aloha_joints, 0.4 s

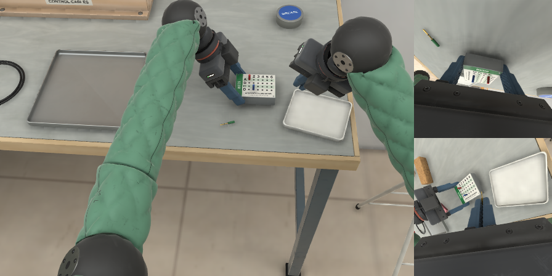R joints 16 12 -7 124 9 -106 70, 725 -253 114, 52 -1 -85, -72 -54 -43, 4. L joints 57 3 -57 60 78 -90 -80, 852 -190 24, -32 -42 -85, 80 -60 0, 69. Torso joints 758. Camera 300 187 754, 52 -27 -81, -51 -86 -5
[1.000, 0.045, -1.000, 1.049, 1.355, -1.579, -1.394, 0.63, 0.281, 0.211, -0.125, 2.156, 0.156, -1.850, 1.217, 0.03, 0.758]

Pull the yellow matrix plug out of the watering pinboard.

[0.998, 0.041, -1.002, 1.035, 1.352, -1.574, -1.404, 0.54, 0.276, 0.222, -0.132, 2.156, 0.150, -1.846, 1.206, 0.00, 0.758]
